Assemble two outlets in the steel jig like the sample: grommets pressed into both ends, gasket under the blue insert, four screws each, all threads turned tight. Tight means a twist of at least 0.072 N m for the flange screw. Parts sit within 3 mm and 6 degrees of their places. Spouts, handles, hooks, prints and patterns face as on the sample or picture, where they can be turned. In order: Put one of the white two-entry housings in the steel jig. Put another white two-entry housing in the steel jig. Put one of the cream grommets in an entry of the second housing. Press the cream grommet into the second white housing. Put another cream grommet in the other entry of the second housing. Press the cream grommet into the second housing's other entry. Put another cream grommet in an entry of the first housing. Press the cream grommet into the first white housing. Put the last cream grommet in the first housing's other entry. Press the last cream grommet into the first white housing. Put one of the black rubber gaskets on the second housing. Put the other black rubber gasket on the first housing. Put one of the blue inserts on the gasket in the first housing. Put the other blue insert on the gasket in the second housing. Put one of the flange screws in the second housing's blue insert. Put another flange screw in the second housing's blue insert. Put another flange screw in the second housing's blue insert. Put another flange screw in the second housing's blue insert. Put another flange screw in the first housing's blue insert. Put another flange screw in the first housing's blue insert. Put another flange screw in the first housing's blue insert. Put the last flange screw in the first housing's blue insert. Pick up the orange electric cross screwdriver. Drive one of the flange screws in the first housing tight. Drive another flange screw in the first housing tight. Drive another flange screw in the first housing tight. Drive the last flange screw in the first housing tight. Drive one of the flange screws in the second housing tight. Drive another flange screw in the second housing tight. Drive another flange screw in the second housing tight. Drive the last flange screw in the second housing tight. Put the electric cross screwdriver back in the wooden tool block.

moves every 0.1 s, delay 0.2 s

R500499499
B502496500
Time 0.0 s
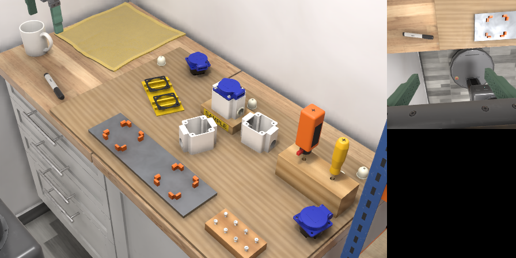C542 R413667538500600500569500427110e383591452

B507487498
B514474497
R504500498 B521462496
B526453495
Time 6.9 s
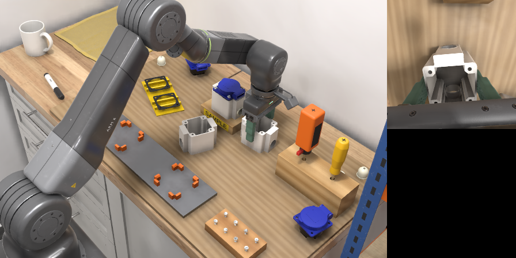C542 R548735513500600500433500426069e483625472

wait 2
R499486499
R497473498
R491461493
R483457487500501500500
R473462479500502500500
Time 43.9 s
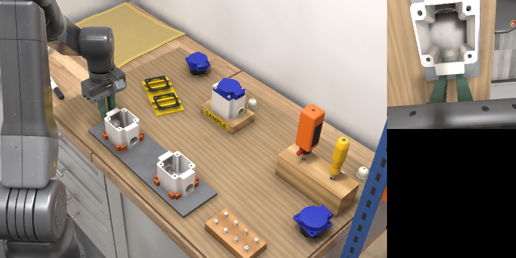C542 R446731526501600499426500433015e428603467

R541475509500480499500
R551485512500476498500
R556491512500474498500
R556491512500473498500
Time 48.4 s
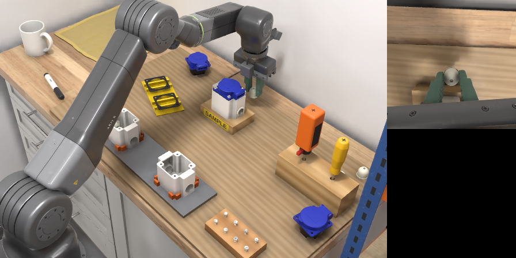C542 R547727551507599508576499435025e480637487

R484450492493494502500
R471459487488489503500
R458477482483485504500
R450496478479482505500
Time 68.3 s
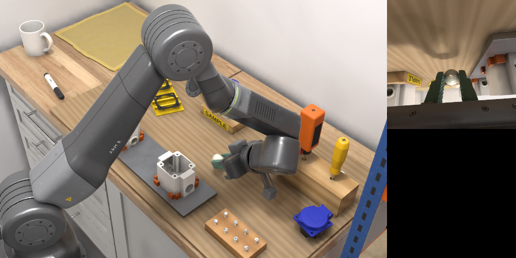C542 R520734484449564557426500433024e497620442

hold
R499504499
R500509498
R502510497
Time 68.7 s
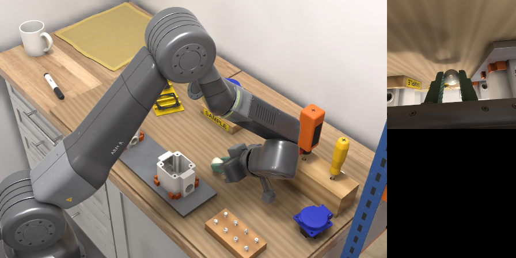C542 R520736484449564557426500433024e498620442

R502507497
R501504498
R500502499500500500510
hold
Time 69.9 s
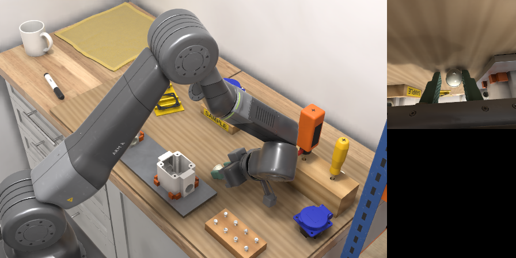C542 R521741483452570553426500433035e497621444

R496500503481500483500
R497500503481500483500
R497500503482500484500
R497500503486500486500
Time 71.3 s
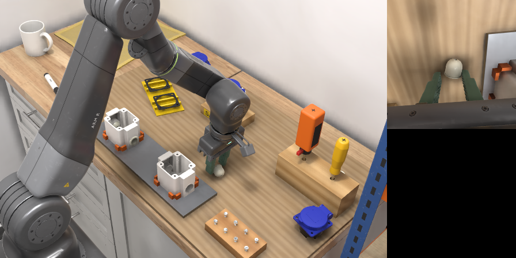C542 R519740486491599510426500433035e473608456

hold
hold
R499488500
R499477500500500500508
R499475499500504500500
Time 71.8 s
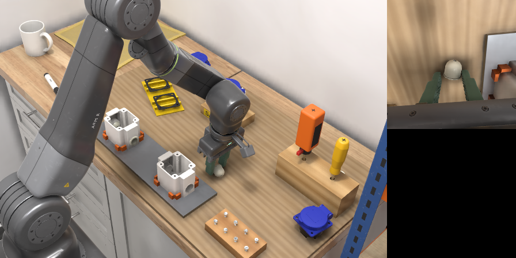C542 R519741485491599510426500433035e473609456

R499481499500509500500
R500487500500515500500
R499492500500518500500
R499501499500513500500
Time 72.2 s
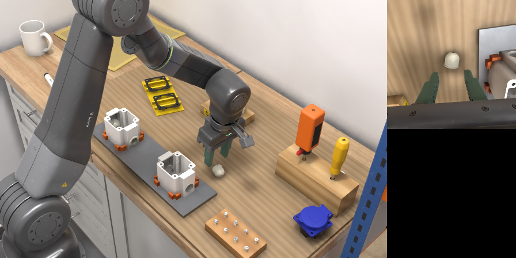C542 R519732485492599510422500438043e468604452

R499508499500506500500
R499508499
hold
hold
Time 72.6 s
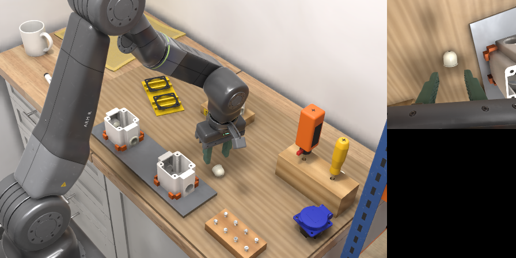C542 R519731485494599511412500453043e468604451

hold
hold
hold
R500499500
hold
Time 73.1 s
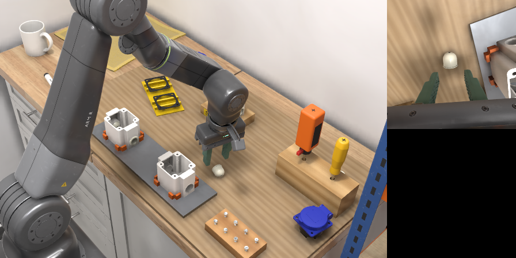C542 R519733485494599511411500453043e468604452

hold
hold
R499508500
R499517500
R500519499
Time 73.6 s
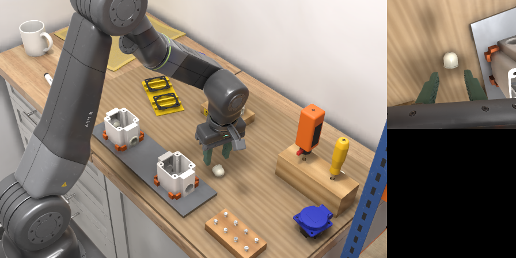C542 R519733486494599511412500453043e468604452

R500515499
R499508499
hold
hold
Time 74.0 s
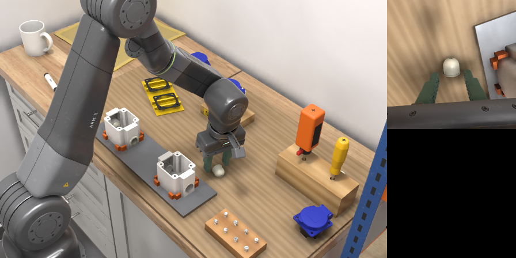C542 R519739486494599511412500453043e472608455

R499499500500500500460
R499500500500500500460
R500500500500500500460
hold
R499499499500500500472
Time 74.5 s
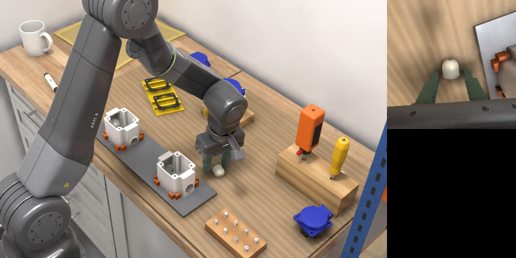C542 R519741486494599511412500453043e472608456

R499499499
hold
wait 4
R498488499
R494475500500499499500
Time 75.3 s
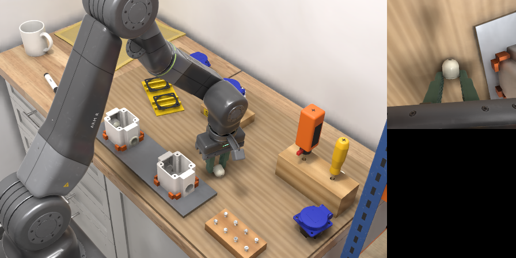C542 R519741486494599511412500453027e472608456

R483465500499497499500
R472463501498495498500
R464463502497493498500
R460466502496492498500
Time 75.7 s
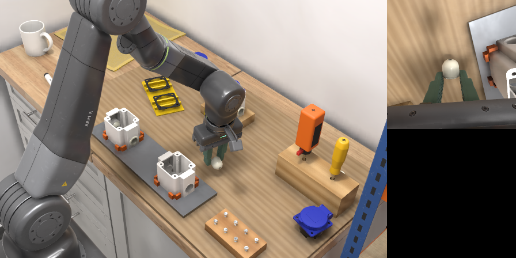C542 R516732486494599511412500452027e465603451

R458467503496493498500
R457469503497493498500
R456475502497492498500
R456486502497492499500
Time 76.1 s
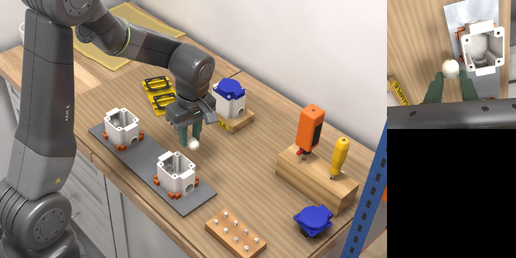C542 R500717487497600505418501443027e448595443

R465510502497494499500
R477534501498496499500
R489548501499498500500
R496550500
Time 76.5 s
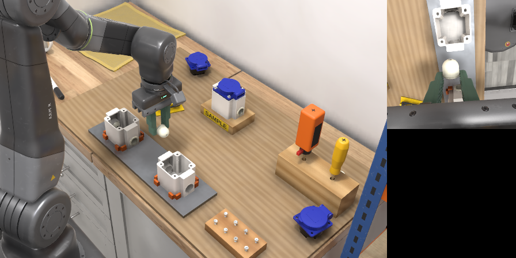C542 R482712488500600501425500434027e437591436

R499542499
R500529499
R500515499
hold
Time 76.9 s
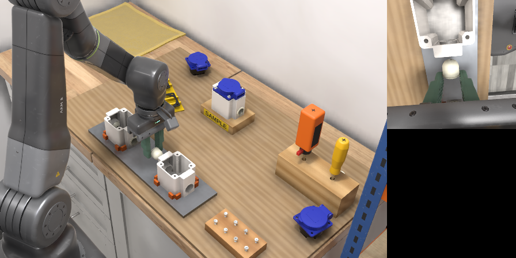C542 R479730488500600499426499433027e444597451

hold
hold
R503500496500499500500
R506501493501498500500
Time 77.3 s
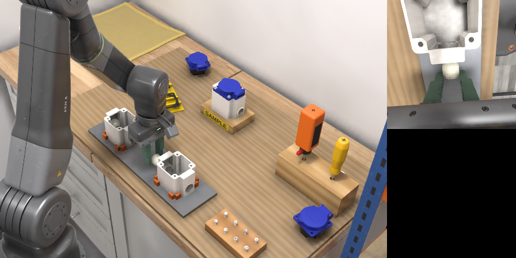C542 R479736488500600500426500433027e445598455

R507501492
R506500493500499500500
R505499493
R505499493
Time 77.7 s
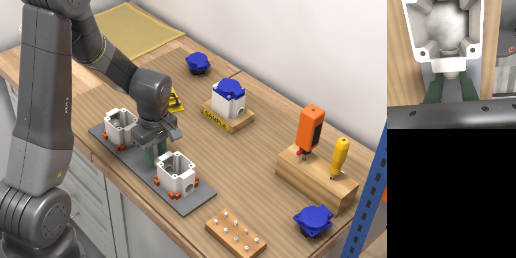C542 R481737487500600500427500432027e447598454

R505500493
R505500494
hold
R501499498
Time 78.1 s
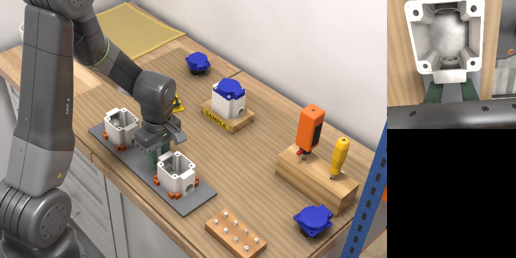C542 R484737484500600500427500431027e448598453

hold
hold
R500499500500500500510
hold
hold
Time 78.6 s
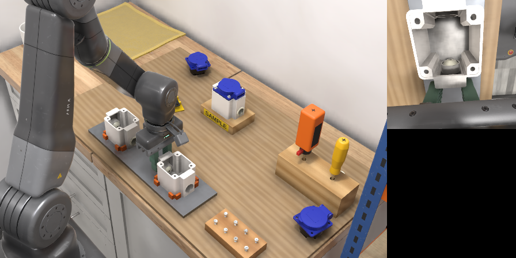C542 R484737483500600500427500431027e448598453

hold
R499500500
R497502502500501500500
R495504505499502499500
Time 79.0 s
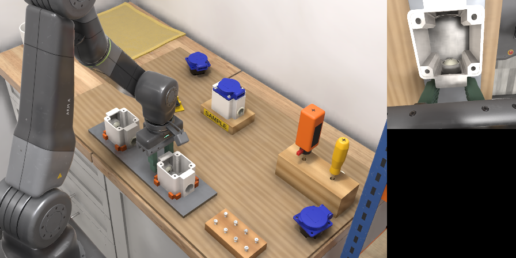C542 R485736483500600500427500431037e448598453

R496503504
hold
hold
R500500499500500500477
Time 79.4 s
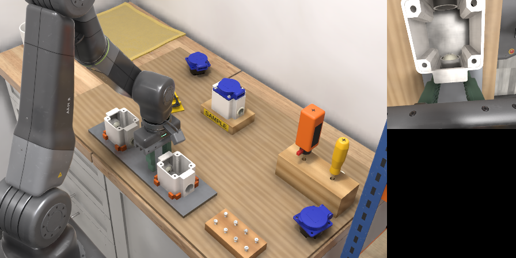C542 R483738485501600499426500433037e448599455

hold
hold
R499499499
hold
hold
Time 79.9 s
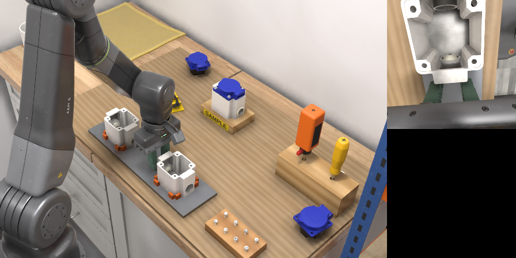C542 R483738485501600499426500433016e448599455

R500500499
R502500497
R504500495
R505499494
R504499494
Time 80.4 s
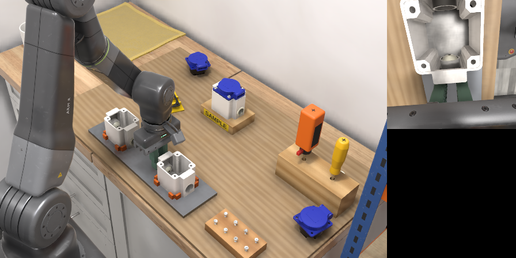C542 R483738484501600499426500433014e448599455

R505500493
R507500492
hold
R506500492
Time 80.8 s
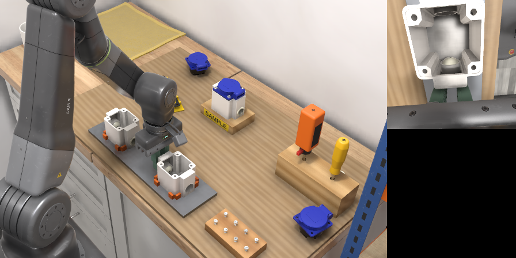C542 R484738483500600500426500433014e449599454

R506500492499500499500
hold
R505500493
R501499498
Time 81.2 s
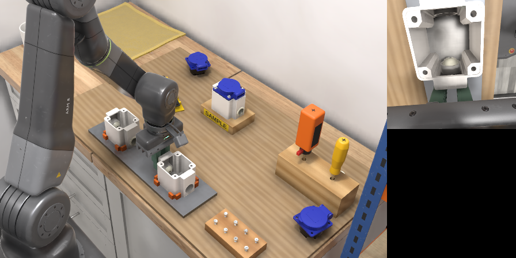C542 R484737483500600500426500433014e449598453

R497496502
R495491504
R495484505
R496473503
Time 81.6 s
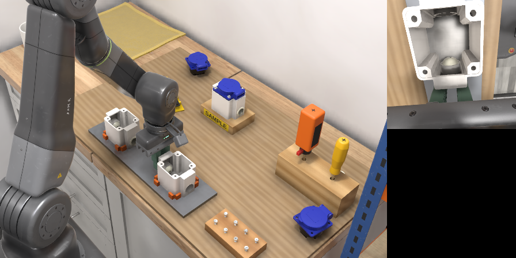C542 R484737483500600500426500433014e449598453

R498463500
R500461499
R500468499
R500482499
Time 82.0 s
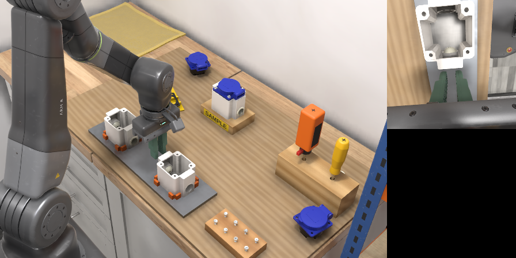C542 R483726485501600499426500433014e442594445

R500494500
hold
hold
hold
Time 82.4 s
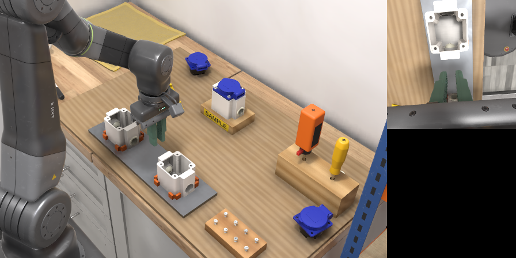C542 R483717485501600499426500433014e439592438

hold
B500503500
B500510500
B500515500
B500512500
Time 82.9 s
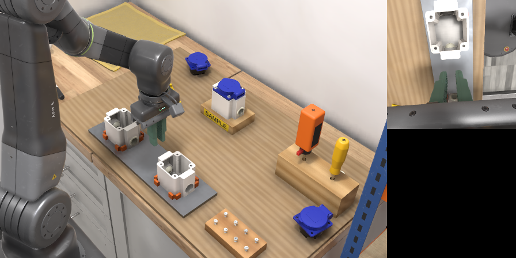C542 R483718485501600499426500433014e439592439

hold
hold
hold
hold
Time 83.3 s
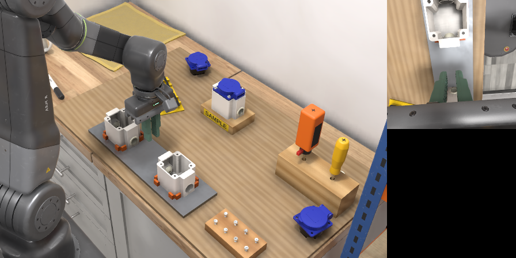C542 R479718489501600499426500433014e436592442

hold
R503489500500500500521
R508478500
R519475502500501500500
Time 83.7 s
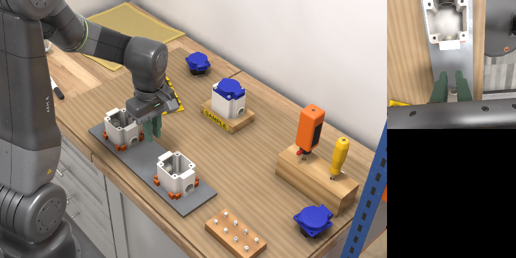C542 R480718488501600499426500433014e436592442

R532480504499502499500
R544485506498503499500
R549487507498503499500
R552488507499503499500
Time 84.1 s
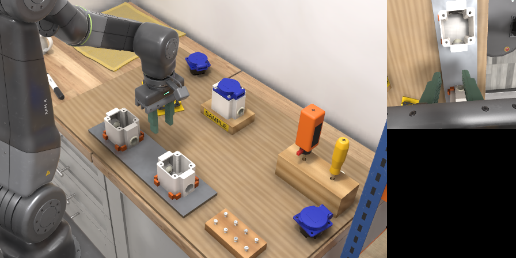C542 R488709489501600499425500434035e436592439

R552488507499503499500
R552488507499503499500
R551488507499503498500
R551488507499503498500
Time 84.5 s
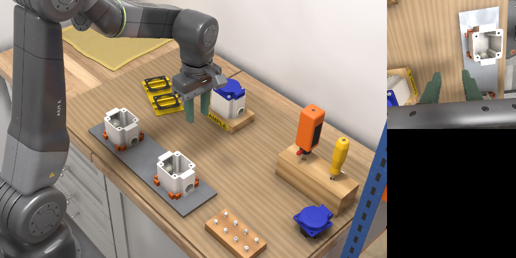C542 R509703493502600497422499437035e447595446

R552488507499503498500
R552488507499503499500
R551488506499503499500
R551488506498503498500
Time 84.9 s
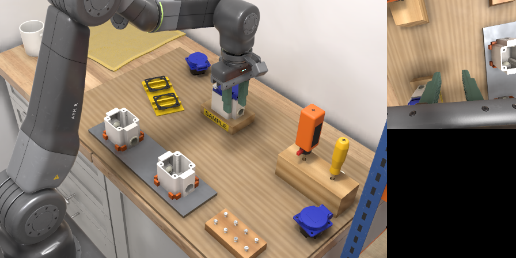C542 R532698496503600495419499441035e459601453

R551487506498503498500
R551488507499503498500
R551489506499504498500
R551493503498505498500
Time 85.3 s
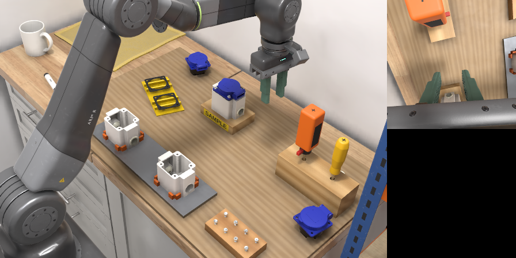C542 R554693499504600492417499445035e474611460

R552498498497507498500
R548510490495510498500
R542521481494513497500
R532530474492516497500
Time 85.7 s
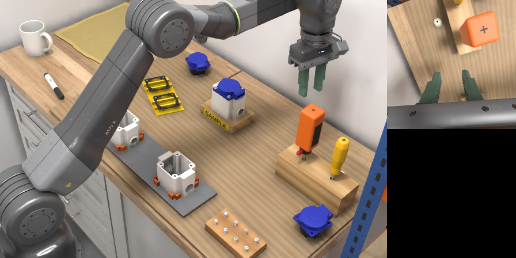C542 R577690500505599488413499451035e490627467

R523535469492517497500
R516540469492516496500
R513541469492515496500
R510544475493512498500
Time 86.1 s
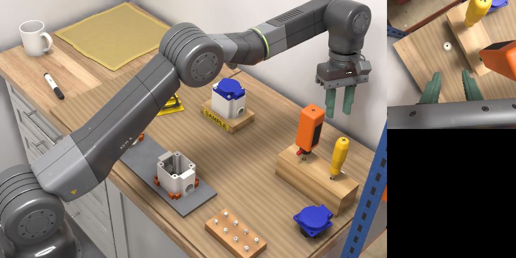C542 R591702490505597477404498472035e503644468

R507547482495509499500
R503540490497505499500
R500528496499502499500
R499514499
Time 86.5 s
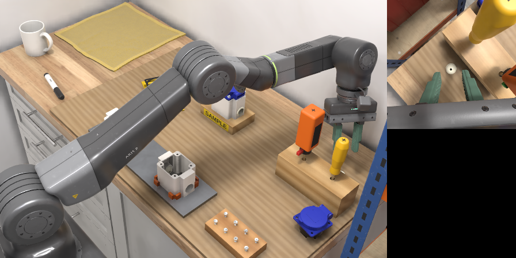C542 R597722479502594467401499490035e509654467

hold
R499500500
hold
R498501500
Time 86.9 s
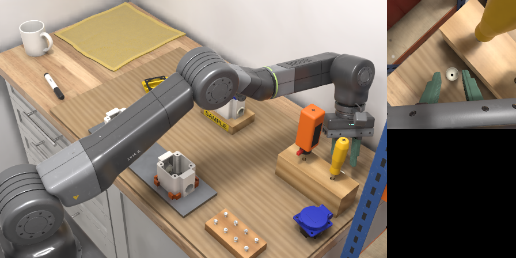C542 R597730478502594466400500492035e510657468

R498509500
R499518500
R499523500
R499521500
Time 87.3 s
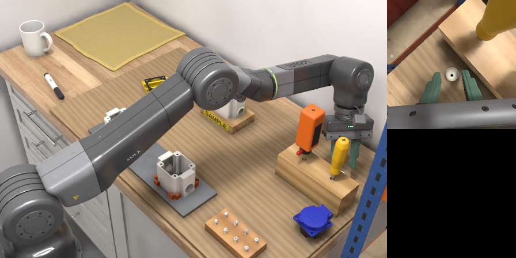C542 R597733478502594466400500492035e510657468

R498512500
R499504500
hold
hold
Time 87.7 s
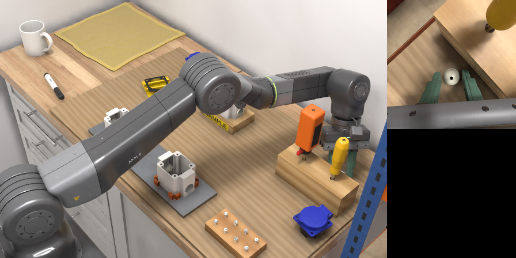C542 R597740478502594466400500492035e512661468

R498499499500500499487
hold
hold
hold
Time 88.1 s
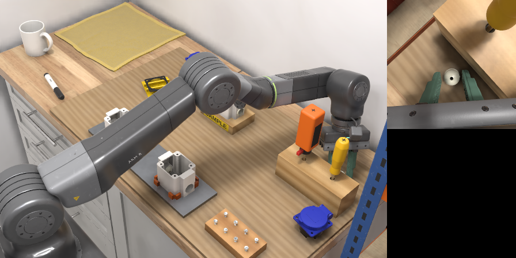C542 R597740478503594466400500492033e511660468

hold
R499499500
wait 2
R499486500
R499471500
R499455500
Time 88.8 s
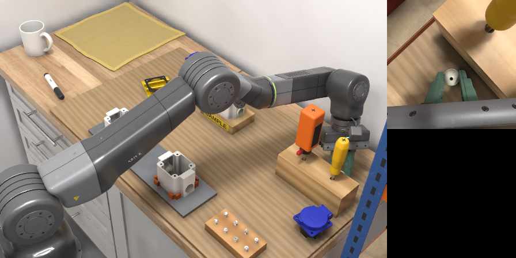C542 R597740478503594466400500492024e511660468

R498447500
R498442499
R497442498501499501500
R494443496502495502500
